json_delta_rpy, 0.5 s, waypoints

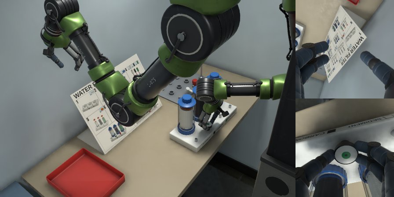R 277 -184 872, 10 4 -99, 14 99 5, 28, tips 0 -22 145, 12 23 146, -12 23 146. L 611 225 1259, 4 -21 -98, 90 43 -6, 49, tips 0 34 146, 12 -33 146, -12 -32 147. Base. Camera -221 696 1774, 56 -57 -60, -75 -66 -6

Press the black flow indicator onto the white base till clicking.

{"right": {"position": {"x": 0.0, "y": 0.0, "z": -12.0}, "rotation": {"roll": 0.3, "pitch": 0.0, "yaw": 0.0}, "grip": 0.10, "thumb": {"thumb_x": 0.0, "thumb_y": 28.0, "thumb_z": -11.7}, "index": {"index_x": 0.0, "index_y": -24.7, "index_z": -10.2}, "middle": {"middle_x": 0.0, "middle_y": -25.7, "middle_z": -10.4}}, "left": {"position": {"x": -0.2, "y": 0.3, "z": 0.6}, "rotation": {"roll": 0.2, "pitch": 0.0, "yaw": 0.0}, "thumb": {"thumb_x": 0.0, "thumb_y": 0.3, "thumb_z": 0.0}, "index": {"index_x": 0.0, "index_y": -1.1, "index_z": 0.4}, "middle": {"middle_x": 0.0, "middle_y": -0.3, "middle_z": 0.1}}, "base": {"forward": 0.0, "left": 0.3, "turn_left": 0.0}}
